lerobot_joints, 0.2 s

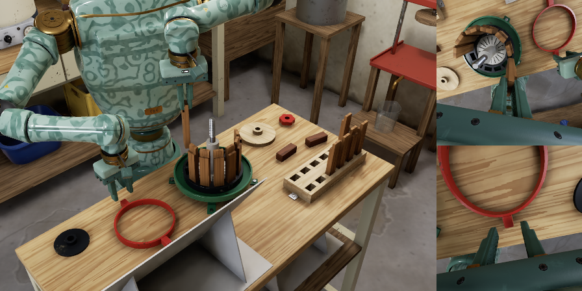R joints 73 41 -79 107 -145 110 8, 455 -181 58, 0 0 -100, 35 -94 0, 38. L joints 125 14 -101 93 148 -102 97, 446 18 287, -1 0 -100, -17 -99 0, 9. Torso joints 316. Base. Camera 1391 -282 921, -73 30 -61, 39 92 -1
{"right_j1.pos": 73.2, "right_j2.pos": 41.5, "right_j3.pos": -78.6, "right_j4.pos": 107.1, "right_j5.pos": -144.7, "right_j6.pos": 109.8, "right_j7.pos": 7.9, "right_grip.pos": 34, "left_j1.pos": 124.8, "left_j2.pos": 14.2, "left_j3.pos": -101.5, "left_j4.pos": 93.5, "left_j5.pos": 147.8, "left_j6.pos": -102.0, "left_j7.pos": 97.3, "left_grip.pos": 8, "t1.pos": 316.1, "forward.pos": 0.0, "left.pos": 0.0, "turn_left.pos": 0.0}

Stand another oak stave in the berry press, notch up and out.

{"right_j1.pos": 73.2, "right_j2.pos": 41.5, "right_j3.pos": -78.6, "right_j4.pos": 107.1, "right_j5.pos": -144.7, "right_j6.pos": 109.8, "right_j7.pos": 7.9, "right_grip.pos": 34, "left_j1.pos": 119.2, "left_j2.pos": 14.6, "left_j3.pos": -103.1, "left_j4.pos": 96.9, "left_j5.pos": 139.3, "left_j6.pos": -96.2, "left_j7.pos": 97.6, "left_grip.pos": 0, "t1.pos": 316.0, "forward.pos": -0.2, "left.pos": 0.1, "turn_left.pos": 0.0}
